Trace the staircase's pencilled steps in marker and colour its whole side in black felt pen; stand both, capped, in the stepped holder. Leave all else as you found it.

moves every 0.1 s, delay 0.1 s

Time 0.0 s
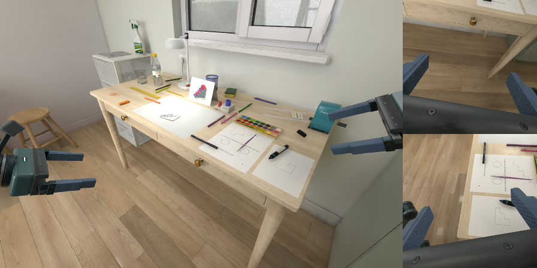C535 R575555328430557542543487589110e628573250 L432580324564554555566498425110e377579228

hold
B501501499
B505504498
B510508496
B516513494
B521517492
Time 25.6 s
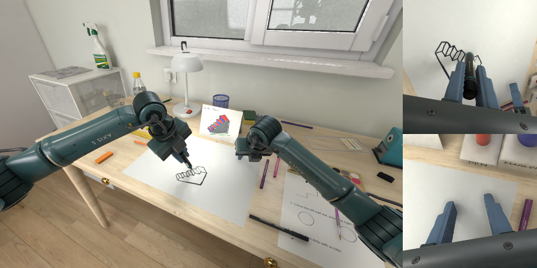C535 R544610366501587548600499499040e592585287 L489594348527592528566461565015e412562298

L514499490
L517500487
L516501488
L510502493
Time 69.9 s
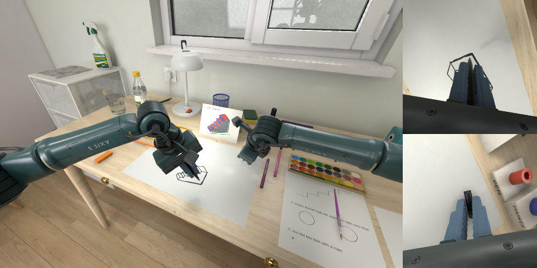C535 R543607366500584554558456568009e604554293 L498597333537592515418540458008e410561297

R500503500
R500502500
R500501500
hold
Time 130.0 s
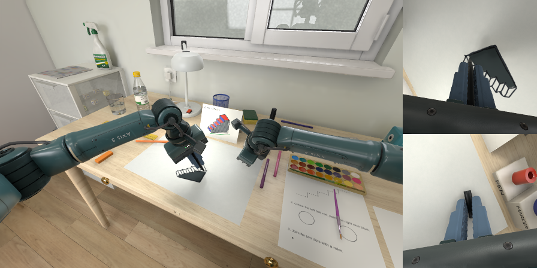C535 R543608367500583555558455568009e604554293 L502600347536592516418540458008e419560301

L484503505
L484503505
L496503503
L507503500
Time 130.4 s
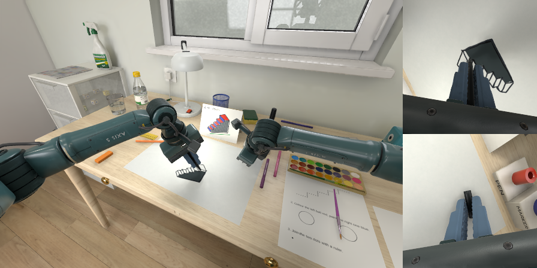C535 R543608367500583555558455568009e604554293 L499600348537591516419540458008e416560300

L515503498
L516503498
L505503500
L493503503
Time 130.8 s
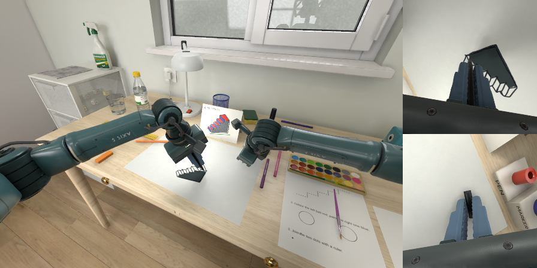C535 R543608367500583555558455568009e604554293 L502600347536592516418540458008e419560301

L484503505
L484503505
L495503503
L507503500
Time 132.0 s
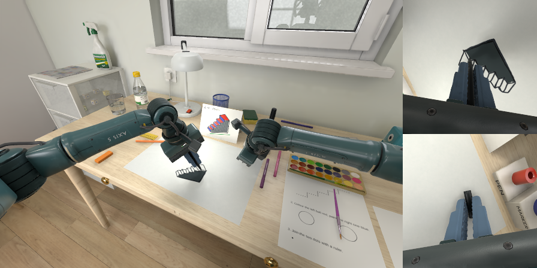C535 R543608367500583555558455568009e604554293 L498600349537591516419540458008e416560300

L516503498
L515503498
L496503502
L481503506
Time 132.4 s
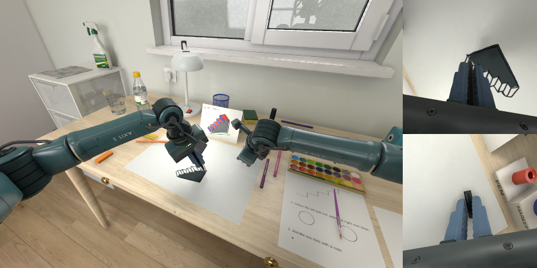C535 R543608367500583555558455568009e604554293 L503600348536592516418540458008e419560302

L493503504
L514503499
L507503500
L486503505
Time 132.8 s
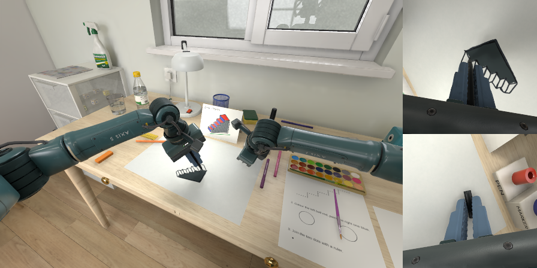C535 R543608367500583555558455568009e605554293 L502600348536592516418540458008e419560301

L490503504
L508503500
L505503500
L490503503
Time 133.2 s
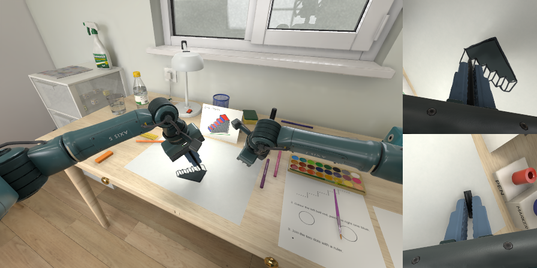C535 R543608367500583555558455568009e604554293 L501600349536592516418540458008e418559301

L493503503
L507503500
L511500497
L503497495
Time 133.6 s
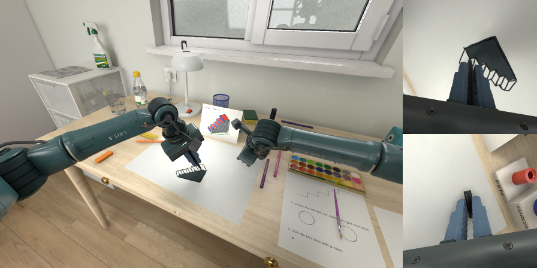C535 R543608367500583555558455568009e605554293 L500600349537592516418540458008e418559301

L490492488
L480488479
L475488472
L474489470
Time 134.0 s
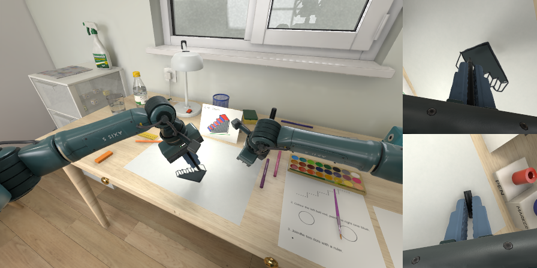C535 R543608367500583555558455568009e604554293 L497597344536592516418540458008e413558299

L473489469
L474490471
L484495481
L495498494
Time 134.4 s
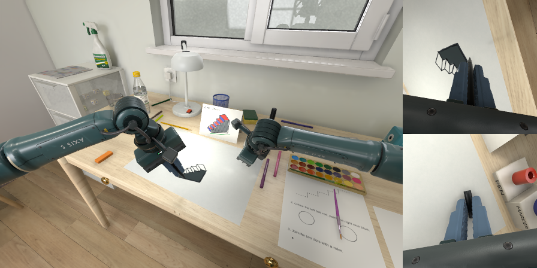C535 R543608367500583555558455568009e605554293 L485592330536592516418540458008e399557291

L500500500
hold
L498500499
L489496489
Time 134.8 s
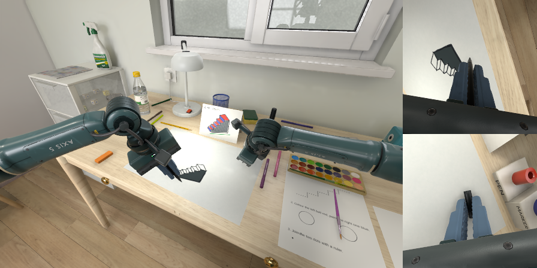C535 R543608367500583555558455568009e604554293 L485592329536592515418539458008e399557291

L480492478
L478491474
L482493479
L490497489
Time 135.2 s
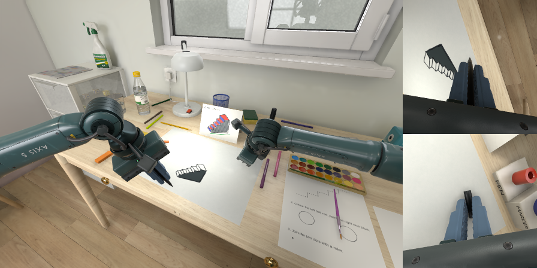C535 R543608367500583555558455568009e605554293 L479589321537592516418540458008e392555285

hold
L500501500
hold
hold
R500506500
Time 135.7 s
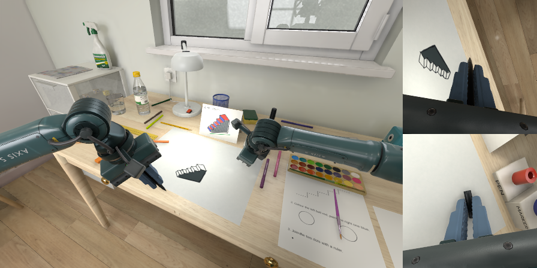C535 R543608367500583555558455568009e604554293 L476588318536592515418539458008e389554282

R500501499 L501499502500500499500
R498491496496498502500 L505494504497499496500
R496478492494495505500 L509488507494498493500
R494464486490491509500 L517478510489497488500
R491456480486488513500 L523469515485496483500
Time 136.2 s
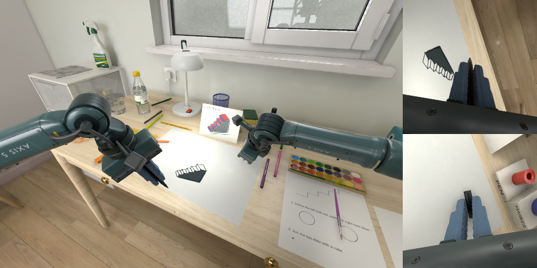C535 R542602364494587550557462573009e607551292 L478584320542590511422542454008e391554284

R489449475482485516500 L530460519481494478500
R488446472480483518500 L533456522478493476500
R487443470479481519500 L534453524477493474500
R487443469478481519500 L533452524478493474500
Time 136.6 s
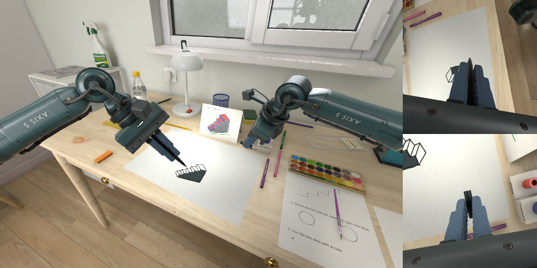C535 R537581354465591522544495590009e610545290 L491567328568573492441547435008e400556292

R488442469479481519500 L532453524478493475500
R490444471480483518500 L532455523479493476500
R492454476483486515500 L530464519482494480500
R494465481487489511500 L527474514487495485500
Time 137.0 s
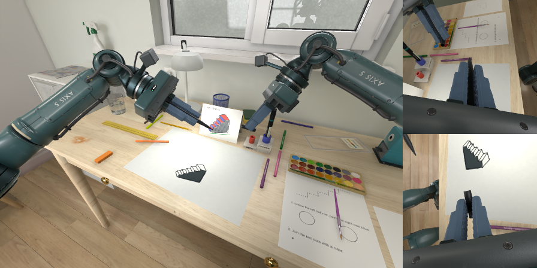C535 R533560343443582489521527594009e607542292 L502550337588545482461542418008e409558297

R496478488492493507500 L523485508492497490500
R498488494496496503500 L519494503496498495500
R499496498498498501500 L513500500498499498500
L508502499
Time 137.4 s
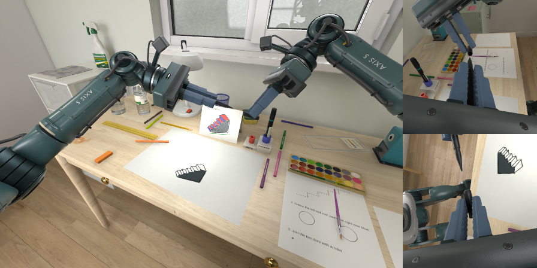C535 R531550337437572472507541591009e604540295 L512542341594528481472536411008e417559300

L504501499
hold
hold
hold
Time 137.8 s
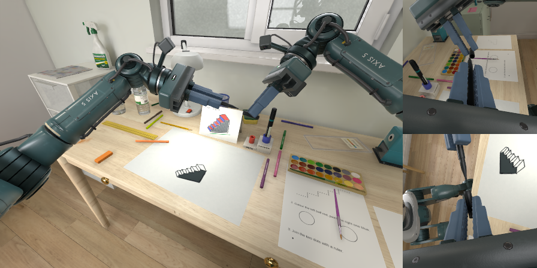C535 R531549337437572471506541591009e603540295 L514543341594527481472535410008e418560301

L501502498
L504504496
L509505495
L514505496
L518506496
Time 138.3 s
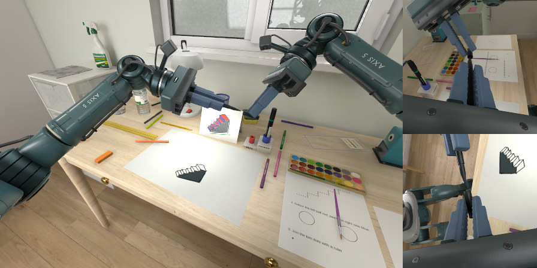C535 R531549337437572471506541591009e603540295 L516544340595527482472535411008e418561300

L521507496
L518506497
L515504497
L512503497
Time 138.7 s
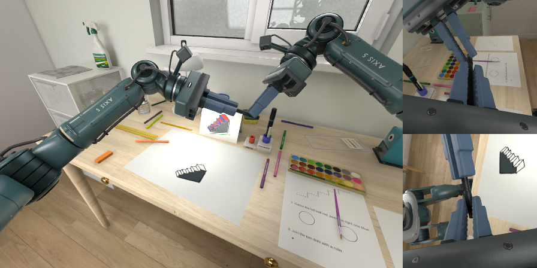C535 R532550337437572471506541591009e603540295 L524547338594527482472535411008e423562302

L513503496
L512503496
hold
hold
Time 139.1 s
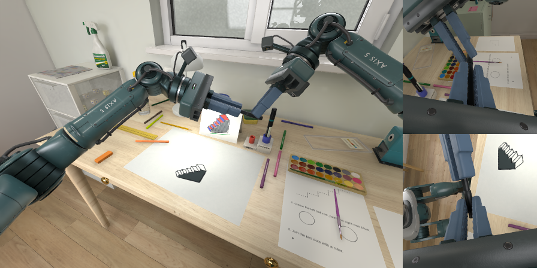C535 R534550337438573471507542591009e604540294 L526547338595527482473535410008e423562302

L514504496
L518505495
hold
L515504494
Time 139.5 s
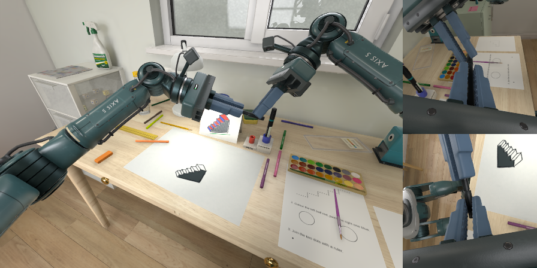C535 R535550337439574471507542591009e604540294 L527547338595527482473535410008e424562302

hold
hold
L517504494
L519505493
L519505493
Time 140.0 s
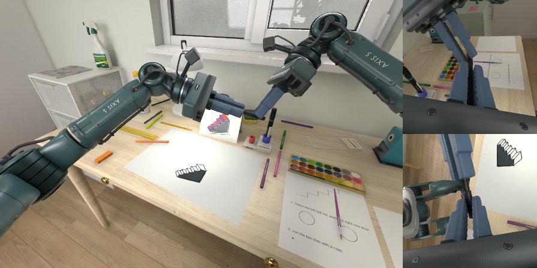C535 R535550337440574471508542590009e604540294 L527547338595527482473535410008e424562302

hold
hold
L520506492
L523506492
L523506492
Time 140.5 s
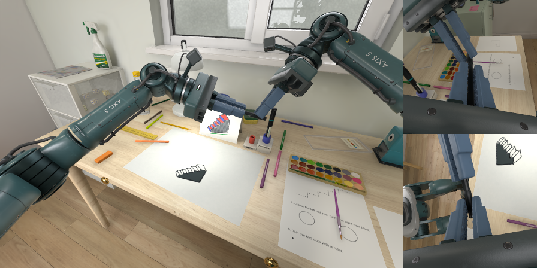C535 R536550338440575471508542590009e604540294 L528548338595527483474535410008e425562302

hold
hold
L507502494
L494498496
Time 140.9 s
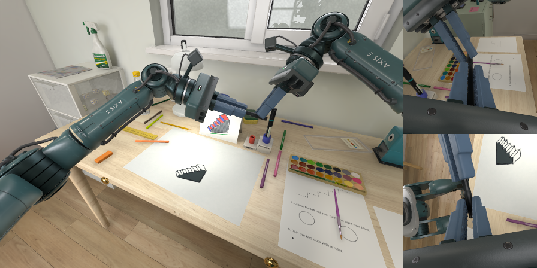C535 R535550337440574471507542591009e604540294 L528547338595527482473535410008e425562302

L489497498
L490497500
L494498500
hold
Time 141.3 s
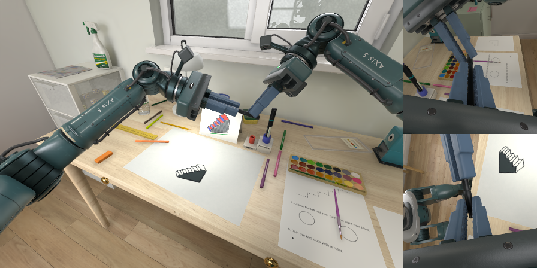C535 R531549337437572471506541591009e603540295 L524546338594527482472535410008e422562302

R500500500500500500500
hold
R501501500500500500516
L500500500
L501500500
R500500500500502504500
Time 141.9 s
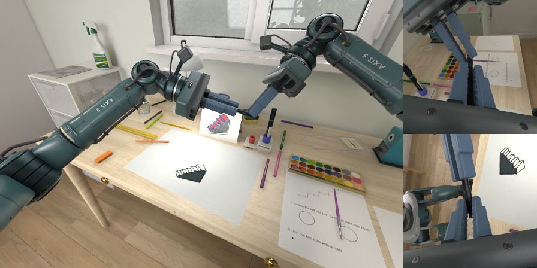C535 R531549337436572472506541591009e603541295 L524546338594527482472535411008e422562302

R499500500501505510500
R498500500501508518500
R498499500502511525500
R498499500502513529500e529531470
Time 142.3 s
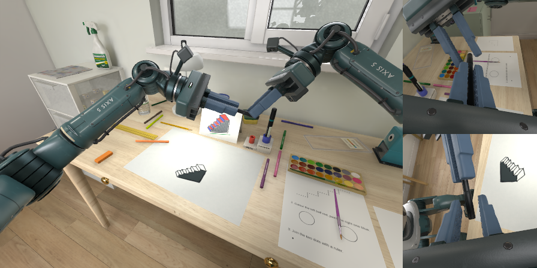C535 R531550337422559478506542591025e611549289 L524546338595527481472535411008e422562302

R498499500502514531500
R497499500502514531500
R497500500502514532500
R497499500502514533500
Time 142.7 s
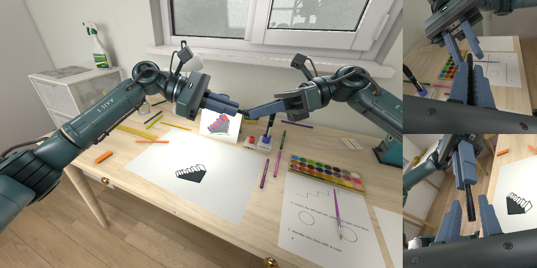C535 R530550337403526495506541591025e619559278 L524546338594527481472535411008e422562302

R498499501502514532500
R498500501502514530500
R498500501502513528500
R499500501501510522500
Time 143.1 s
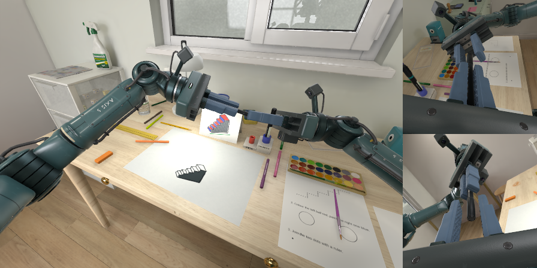C535 R529549337405476518506541591025e618582264 L524547338594527481472535411008e422562302

R499501501501506515475
R500501500501503508500
R500500500
hold
